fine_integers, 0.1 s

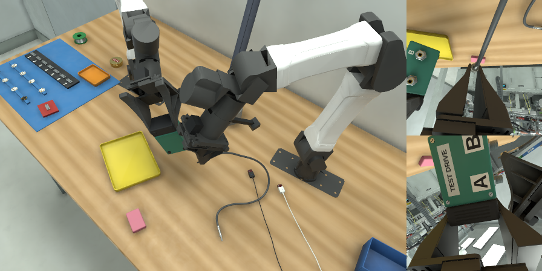R 271 -23 176, 67 64 -38, -52 77 38, 60. L 272 91 139, 41 -31 -86, 59 81 -1, 12. Camera 621 315 719, -54 -35 -77, -56 83 2
27140,-2305,17613,-3471,20168,7684,5979,27216,9058,13901,8060,25010,-2384,1166

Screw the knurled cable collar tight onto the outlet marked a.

29445,-967,18920,-2891,17956,8217,4971,26120,8563,17343,9571,25316,-2950,166
